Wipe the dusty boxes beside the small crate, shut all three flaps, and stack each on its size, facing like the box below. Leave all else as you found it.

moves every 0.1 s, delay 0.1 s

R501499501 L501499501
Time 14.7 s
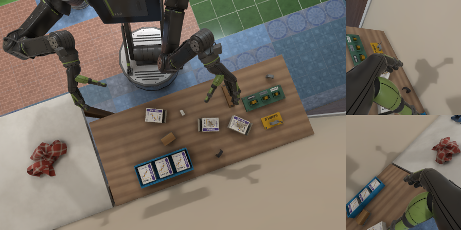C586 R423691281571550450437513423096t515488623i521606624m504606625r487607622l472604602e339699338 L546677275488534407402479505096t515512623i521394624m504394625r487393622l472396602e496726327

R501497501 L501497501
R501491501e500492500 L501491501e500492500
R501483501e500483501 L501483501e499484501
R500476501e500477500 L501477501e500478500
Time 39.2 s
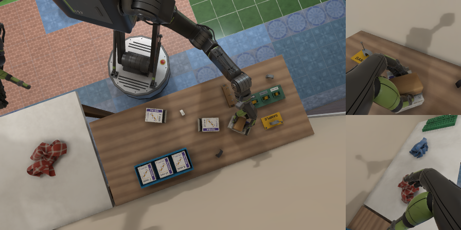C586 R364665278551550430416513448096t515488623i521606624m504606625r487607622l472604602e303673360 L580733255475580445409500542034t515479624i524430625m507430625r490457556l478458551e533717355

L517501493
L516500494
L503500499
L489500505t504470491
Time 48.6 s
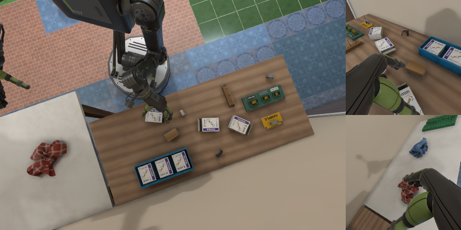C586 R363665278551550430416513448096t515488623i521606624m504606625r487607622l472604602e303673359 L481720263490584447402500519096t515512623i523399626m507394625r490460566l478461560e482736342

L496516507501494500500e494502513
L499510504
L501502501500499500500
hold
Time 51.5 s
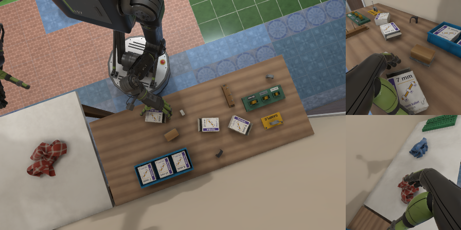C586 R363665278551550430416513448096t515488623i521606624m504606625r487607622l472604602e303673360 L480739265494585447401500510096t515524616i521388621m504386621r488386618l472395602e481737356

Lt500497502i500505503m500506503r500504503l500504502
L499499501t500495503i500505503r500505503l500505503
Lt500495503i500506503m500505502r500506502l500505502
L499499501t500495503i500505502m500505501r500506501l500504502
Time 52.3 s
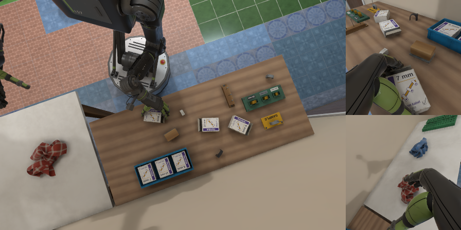C586 R363665278551550430416513448096t515488623i521606624m504606625r487607622l472604602e303673360 L479740265494585447401500510096t515516622i521397625m504398625r488398621l473409608e480737356

L499500500i500498499m500505500r500505500l500504500
Lm500505500r499500500l500503500
Lm500505500l499499499
Li500498500m500505500l499496498
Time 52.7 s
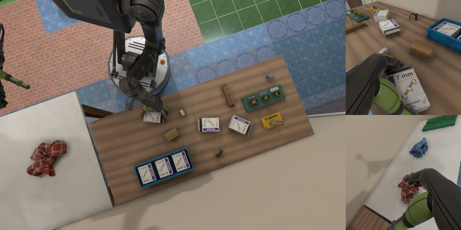C586 R363665278551550430416513448096t515488623i521606624m504606625r487607622l472604602e303673360 L478740265494585447401500510096t515515622i521394624m504405625r488402621l473418611e480737356

Lt500496501i500501500m500499500r500501500l499485495
Lt500491503i500504501m500499500r500502500
Lt500486504i500506502m500501500r500503501
Lt500489503i500502500m500503500r500504501
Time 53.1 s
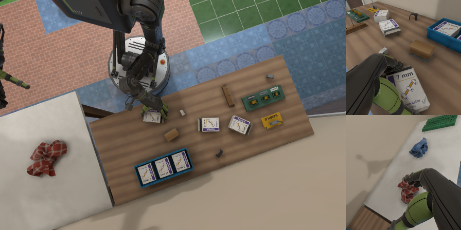C586 R363665278551550430416513448096t515488623i521606624m504606625r487607622l472604602e303673360 L478740265495585447401500510095t515511623i521398625m504405625r488403621l473407608e480737356

Lt500485504i499507502m500509500r500502500l500502501
Lt500490502m500509499
Lt500493502m500508500r500502500
Lt500497501i500499500m500503500r500500501l500499500
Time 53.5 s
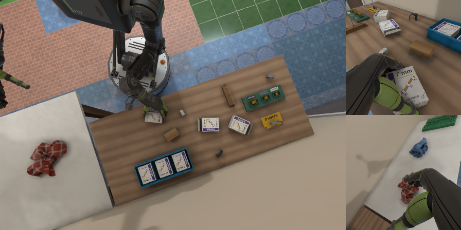C586 R363665278551550430416513448096t515488623i521606624m504606625r487607622l472604602e303673360 L478740265494585447401500510084t516505625i521404627m504408625r488406622l473408608e480737356

Lt499500500i500498499m500499500r500498500l500497499
Lt500501500i500495499m500496500r500496500l500495498
Lt500503499i500492497m500495500r500495500l500494497
Lt500508497i500486494m500485499r500487499l500488494
Lt499508496i500486494r499486498
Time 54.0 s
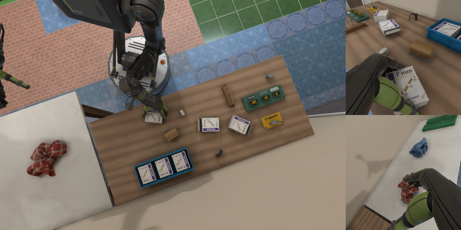C586 R363665278551550430416513448096t515488623i521606624m504606625r487607622l472604602e303673360 L478740265494585447401500510092t516509624i521400626m504403626r488402622l473403606e480737356

Lt499505498i501489495r499488497l499491495
Li501498499r500497499l499496498
L501499501r500501500
L501498501t500501499i500497498m500498498r500501499l500498498
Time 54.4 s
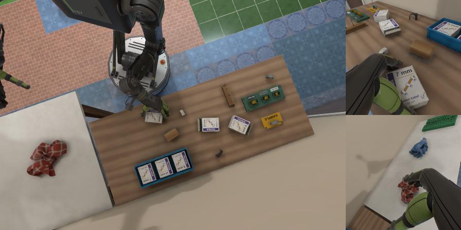C586 R363665278551550430416513448096t515488623i521606624m504606625r487607622l472604602e303673360 L478740265494585447401500510096t515515622i521394624m504391625r488389620l472394601e480737356

L501489501r500500499
L501476500t500502499i500491496m500498499r500498499l500498498
L504465499t500504498i500493496m500497498r500497498l500497498
L509460499500501500500i500494496e500498472
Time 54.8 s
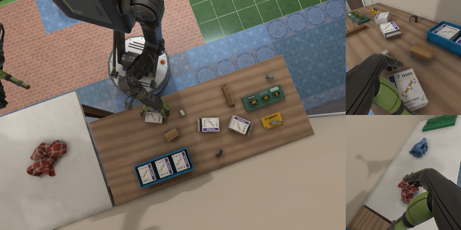C586 R363665278551550430416513448096t515488623i521606624m504606625r487607622l472604602e303673360 L478733265494585447401500510096t515516621i521392623m504389623r488389619l472392599e478737351

L523465498500502500500i500494496m500497498r500497499l500497499e512498474
L539474496500504501500e521498482
L550484494500505501500i500495497m500499500e528498492
L554491494499504500500e531497498
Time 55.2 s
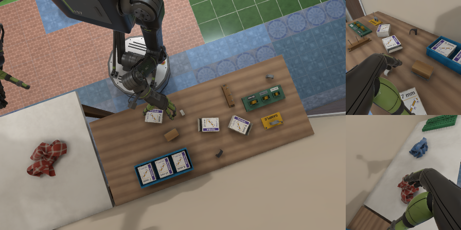C586 R363665278551550430416513448096t515488623i521606624m504606625r487607622l472604602e303673360 L490720263491585448401499515096t515519619i521390622m504386621r487385618l472389598e486736342

L554495494499504499500e531497501
L553495494500505500500i501496497e530496501
L553495495500505500500i501496497e529494502
L554496495500504500500e528493503
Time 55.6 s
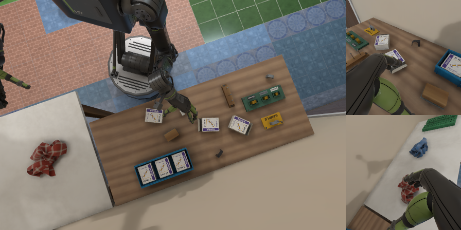C586 R364665278551550430416513448096t515488623i521606624m504606625r487607622l472604602e303673360 L513718260487585448402499522096t515519619i521390622m504386621r487385618l472390598e499734343

L554498495500504499500i500496497e527493502
L554499494499504499500i500496497e526492502
L554500494499504500500i500496497e526491501
L553500495500504500500i500496497e525489500
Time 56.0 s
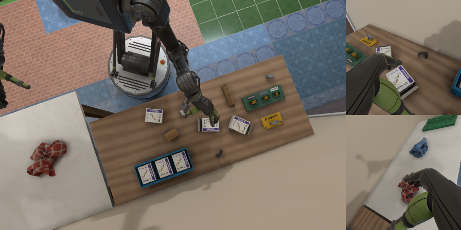C586 R364665278551550430416513448096t515488623i521606624m504606625r487607622l472604602e303673360 L537718257484585449404499529096t515519619i521390622m504386621r487385618l472390598e511730343

L553501495500504499500i500496497
L552502494500504499500i500496497
L553504494500504500500
L552504494499504500500
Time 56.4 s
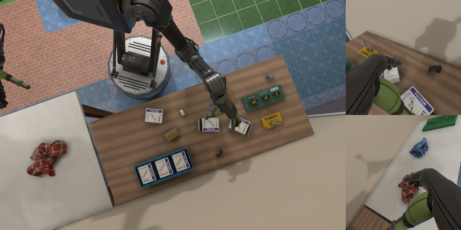C586 R364665278551550430416513448096t515488623i521606624m504606625r487607622l472604602e303673360 L557718255481585450406499535096t515519619i521390622m504386621r488385618l472390598e519726342

L550506494499504499500
L547508495500504499500
L535513497500503499500
L520517498
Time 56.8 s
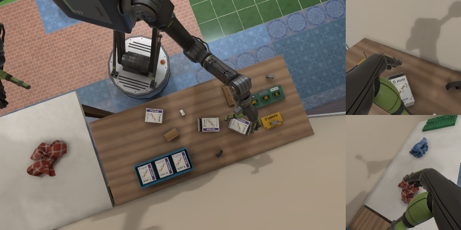C586 R364665278551550430416513448096t515488623i521606624m504606625r487607622l472604602e303673360 L581722251477584451409500542096t515519619i521390622m504386621r488385618l472390598e530718339

L508513500
hold
L499500501
hold
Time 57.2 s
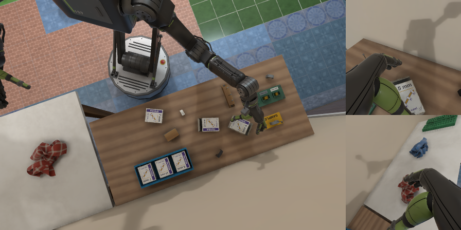C586 R364665278551550430416513448096t515488623i521606624m504606625r487607622l472604602e303673360 L585726251478585451409500542096t515519619i521390622m504386621r488385618l472390598e529718339

hold
hold
L498499501
L497498501
hold
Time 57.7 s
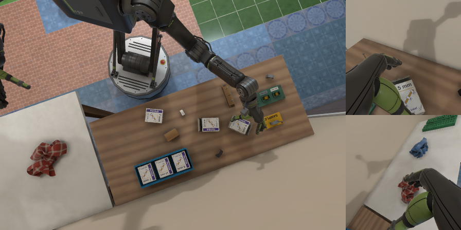C586 R364665278551550430416513448096t515488623i521606624m504606625r487607622l472604602e303673360 L585726251478585452409500542096t515519619i521390622m504386621r488385618l472390598e529718339

hold
hold
L499509501500501500500
L499520501
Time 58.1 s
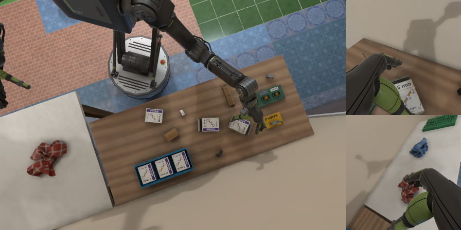C586 R364665278551550430416513448096t515488623i521606624m504606625r487607622l472604602e303673360 L584728251478585452409500542096t515519619i521390622m504386621r488385618l472390598e529718339

L499526502
L499525502t500496503i500507503m500505503r500507503l500509506
L499520501t500495503i500509503
L499513501t500494503m500505503r500506503
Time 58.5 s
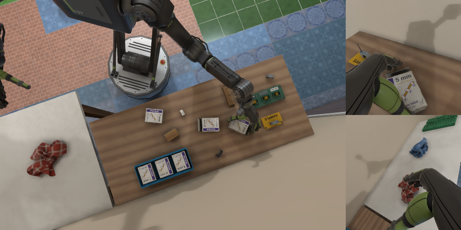C586 R364665278551550430416513448096t515488623i521606624m504606625r487607622l472604602e303673360 L584738251477585452410500543096t515518621i521394624m504388623r488389619l472395602e526721341

L499506501t500492503m500505502r500505502l500504502
L498503502t500497501i500498499m500505501r500504501l500504502
L497502502m500505501r500504500
Lm500506501r500505500l500498499
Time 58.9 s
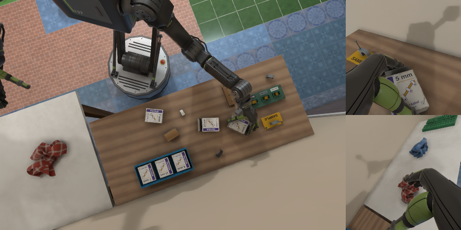C586 R364665278551550430416513448096t515488623i521606624m504606625r487607622l472604602e303673360 L584740251478584451410501543096t516516622i522397625m504395625r488395621l472402605e525722341

L497502501t499497501m500501500r500501500l500499500
Lt499491503i499502501r500501500
L497502502t499485504i499504501m500501500r500501500
L496502502t499483505i499507502m500504501r500503501
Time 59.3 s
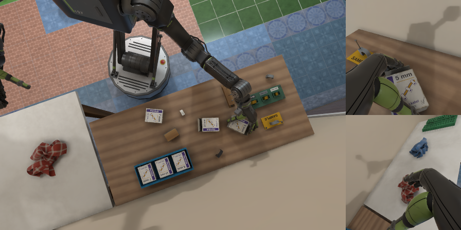C586 R364665278551550430416513448096t515488623i521606624m504606625r487607622l472604602e303673360 L583740252478584451410501543096t516513623i522396625m504396625r488396621l473402606e525722342

Lt499487504i499509503m500505501r500504501
L498503501t499488503i499512503m500506500l500501501
Lt499495501
Lt500499500i500502500m500501500
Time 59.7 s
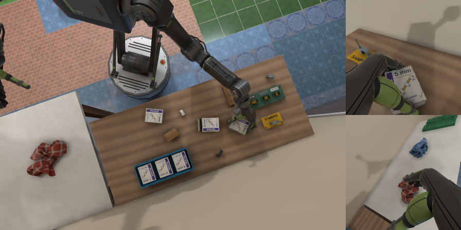C586 R364665278551550430416513448096t515488623i521606624m504606625r487607622l472604602e303673360 L583740252478585451410501543087t515504625i521403627m504402626r488400622l473403606e524722342

Lt500499500m500499500
hold
hold
L498499501
L498498501501500501500t501497501
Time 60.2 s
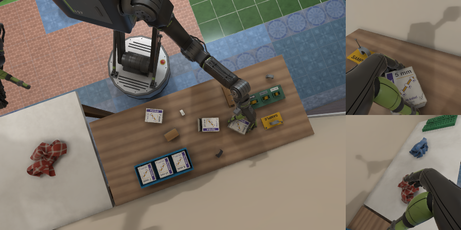C586 R364665278551550430416513448096t515488623i521606624m504606625r487607622l472604602e303673360 L583740252478585451410501543088t515506625i522404627m504401626r488400622l473403606e524722342

Li499499499
hold
hold
hold
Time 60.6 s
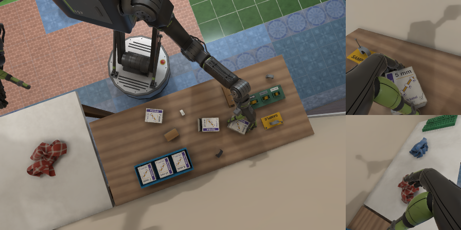C586 R364665278551550430416513448096t515488623i521606624m504606625r487607622l472604602e303673360 L582740252477585452410500543089t515507625i521404627m504401626r488400622l473403606e524722342

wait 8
Lt500498500
Lt500501500i500499500
Lt500502499i500498499m500498500r500498500l500498499
Lt500504499i500494498m500495500r500495500l500497498
Lt500505498i500492497m500492499r500493499l500494497
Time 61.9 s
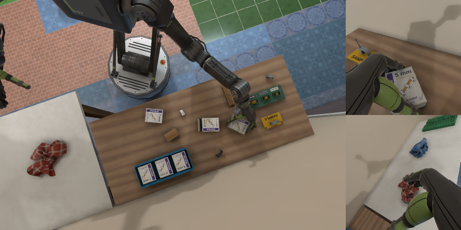C586 R364665278551550430416513448096t515488623i521606624m504606625r487607622l472604602e303673360 L582740252477585452410500543091t515508624i521404627m504400626r488399622l472402606e524722342

Li500487495m500493499r500494499l500493496
Lt500503499i500485494
Li500492497l500497498
L500492501t500503499i500495498m500498499r500498499l499495497
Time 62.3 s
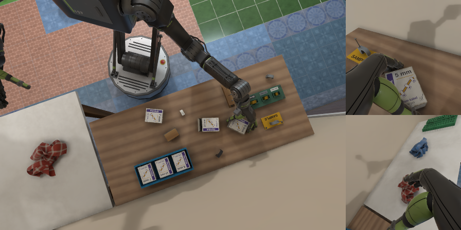C586 R364665278551550430416513448096t515488623i521606624m504606625r487607622l472604602e303673360 L582740252477585452410500543096t515513622i521394624m504392625r488392621l473398603e524722342

L500481501m500498499r500498499
L499470500t500506497i500493496m500496497r500495497l500496497e509493499
L497463500500499500500t499504498l500496497e511491497
L489461501500497500500t499505497i500491495m500496497r500496498
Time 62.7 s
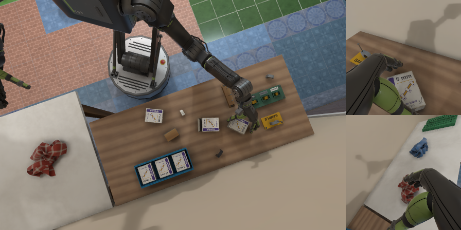C586 R364665278551550430416513448096t515488623i521606624m504606625r487607622l472604602e303673360 L582732252477585452409500542096t516518621i521393624m504389623r488388619l473394601e528720341

L478464501500493500500t501502499m500497499r500498499
L466473501500489500500t500501499
L456483502500487500500
L451492502500485500500
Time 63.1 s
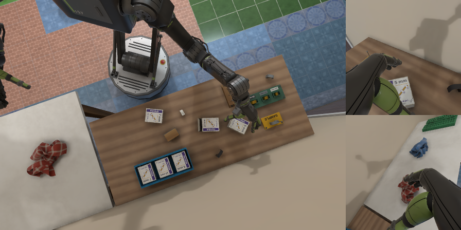C586 R364665278551550430416513448096t515488623i521606624m504606625r487607622l472604602e303673360 L574719252483585450406500533096t516520619i521389622m504386621r488386618l473393600e526721339

L450498502500484500500l499496498
L452505501500485500500
L455511501500486501500l499497497e472513497
L465515501500489501500
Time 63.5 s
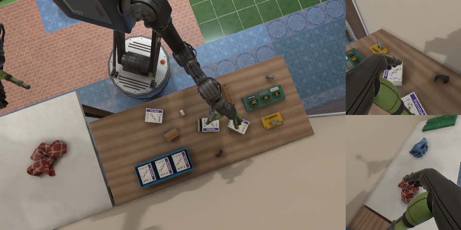C586 R364665278551550430416513448096t515488623i521606624m504606625r487607622l472604602e303673360 L551719253496585447400500507096t515520619i521389622m504386621r488386618l472390598e510729337

L480518502500494500500
L492515502l500500501
L498507501
Ll501500500
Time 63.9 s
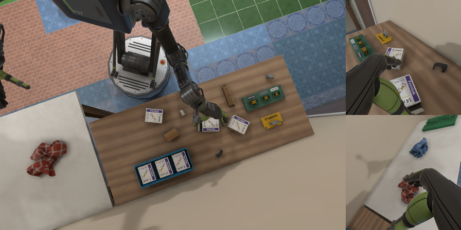C586 R364665278551550430416513448096t515488623i521606624m504606625r487607622l472604602e303673359 L544725253501584446400500499096t515520619i521389622m504386621r488386618l472389597e505731339

hold
Ll500499499
hold
hold
L501499501
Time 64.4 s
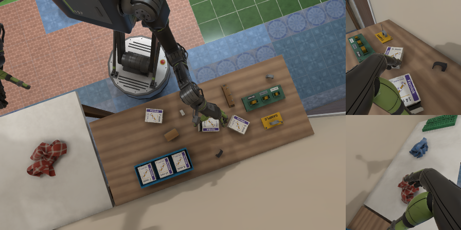C586 R364665278551550430416513448096t515488623i521606624m504606625r487607622l472604602e303673359 L544725253500585447400500499096t515520619i521389622m504386621r488386618l473391599e505731339

hold
hold
hold
L500510502500499499500
L500521502500499497500
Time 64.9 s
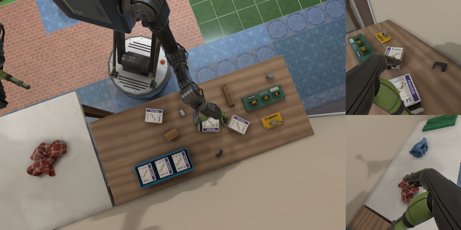C586 R364665278551550430416513448096t515488623i521606624m504606625r487607622l472604602e303673360 L544726253501584446400500499096t515520619i521388622m504386621r488386618l473391599e504732340

L500527501
L500527501500500499500t500495503i500509503m500506503r500506503l499508505e495503515
L500523501i500510504e497502512
L500515501t500494503m500505503r500505503
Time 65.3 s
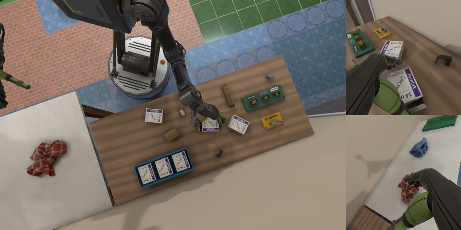C586 R364665278551550430416513448096t515488623i521606624m504606625r487607622l472604602e303673360 L544736253503585447400503499096t515519619i520391623m504387622r488387618l472393601e502733345

L501508501t500495503i501499500m500505502r500505502l500505503
L502502501t500499500m500505502r500505501l500505503
L503500501500500501500m500505501r500505500
L504500501500500502500m500505500r500505500l500504502
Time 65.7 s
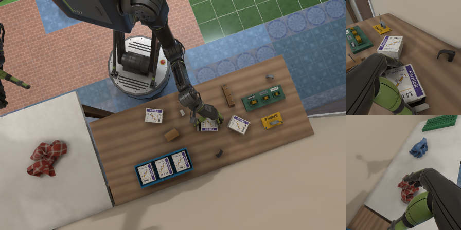C586 R363665278551550430416513448096t515488623i521606624m504606625r487607622l472604602e303673360 L544740253503584447400503499096t516517621i522397625m504394625r488395622l472404607e502734347

L504499501500500503500r500505500l500505502
L504499501500500503500m500504500r500506500l500505501
L503499500500500503500m500505500r499506500l500505501
L503499501500500503500m500505500r499506500l500504500
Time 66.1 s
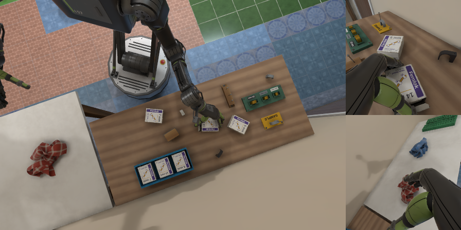C586 R364665278551550430416513448096t515488623i521606624m504606625r487607622l472604602e303673360 L546740253500584447400499499096t515517621i522397625m504400625r488401621l473412609e503733346

L503499501m500505500r499507501l500504500
L502499501500500502500t500492503i499500500m499500500r499502501l500493498
L501499500t500486505i499503501m500501500l500488497
Lt500483505i500505502m500501500
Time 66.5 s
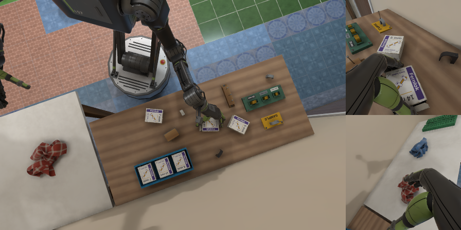C586 R364665278551550430416513448096t515488623i521606624m504606625r487607622l472604602e303673360 L547740253497585447400496499096t516512623i521397625m504404625r488404621l472411609e503733345

L500500500500499501500t500485503i500506501m500502500r500502500
Lt500489502i500505501m500503500l500501500
Lt499492501m500505500r500503500
L500500501i500503501m500506500r500504501l500501501
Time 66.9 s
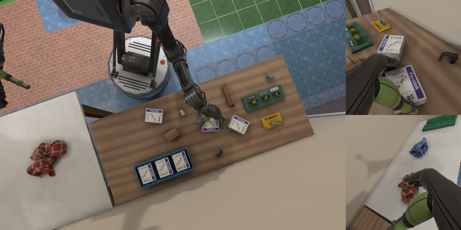C586 R364665278551550430416513448096t515488623i521606624m504606625r487607622l472604602e303673360 L547740253498585447400496498083t516501626i521403626m504404625r488404621l472405607e503733345

hold
Lt499492501
Lt499494501i500502500m500504500r500502500
Lt500498500i500501500m500501500r500501500
Lt500501500i500498500m500499500r500499500l500499499
Lt500503499i500496499m500496500r500496500l500497499
Lt500502500m500497500
